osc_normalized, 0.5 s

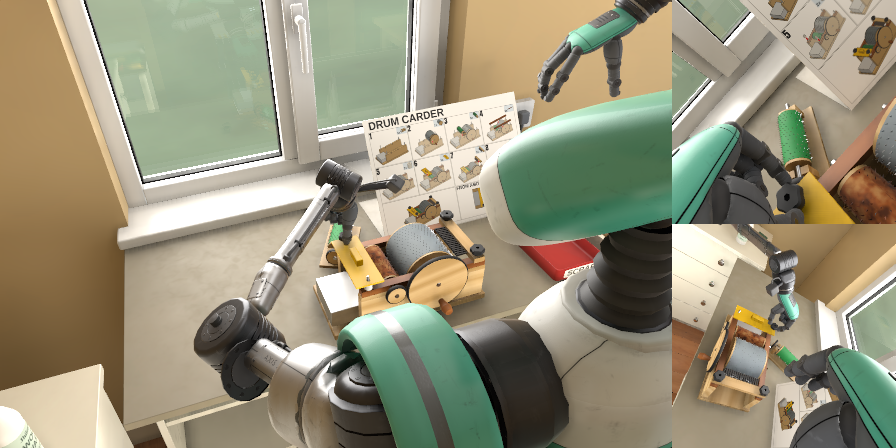R 478 -335 1280, -1 1 -100, 28 96 1, 96, tips 15 -12 123, 21 106 124, 4 106 125, -13 107 122, -28 104 102. L 603 71 995, 0 1 -100, -97 26 0, 11, tips 14 -29 124, 16 -67 125, 7 -44 69, -10 -42 62, -22 -40 56. Base. Camera -216 330 1655, 77 -23 -59, -32 -95 -5

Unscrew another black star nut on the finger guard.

[0.000, 0.000, 0.000, 0.000, 0.000, 0.000, -1.00, 0.000, 0.000, 0.000, 0.000, 0.000, 0.000, 0.000, 0.000, 0.000, 0.000, 0.000, 0.000, 0.000, 0.000, 0.000, 0.000, 0.000, 0.000, 0.000, 0.000, 0.000, 0.67, -0.075, 0.044, 0.009, 0.065, -0.049, 0.009, 0.000, 0.000, 0.000, 0.000, 0.000, 0.000, 0.000, 0.000, 0.000, 0.000, 0.000, 0.000]
